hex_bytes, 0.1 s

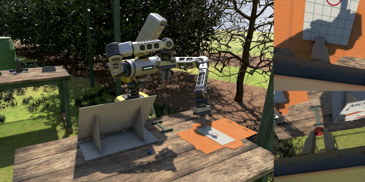R 164 319 1152, 0 100 0, -87 0 -50, 20. L 434 629 1201, 14 95 -28, -89 0 -45, 0. Base. Camera 647, 0 32 95, 100 -1 0

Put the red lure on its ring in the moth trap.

800800800800800800D527E67DA800800800800FFF800800800
